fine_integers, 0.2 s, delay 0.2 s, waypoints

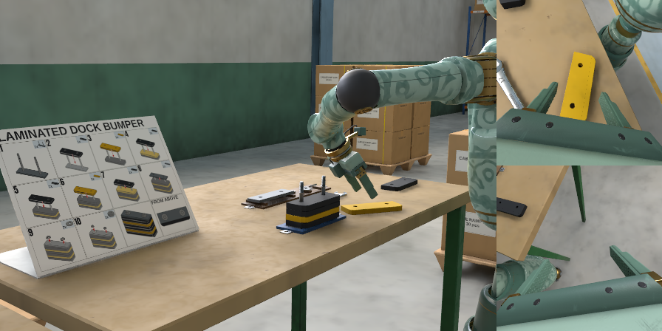R 408 -482 147, 44 37 -82, 64 -77 0, 110. L 341 275 59, -23 -52 -82, -91 41 -1, 78. Base. Camera -619 1566 403, 73 -66 -17, -67 -74 0
40763,-48191,14688,-26466,-9595,-8285,11000,34101,27453,5875,14052,-21891,4452,7817,0,0,0

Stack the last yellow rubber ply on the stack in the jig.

40780,-48207,14670,-26531,-9610,-8250,11000,33568,26663,2385,14052,-21897,4456,7817,-18,-17,1
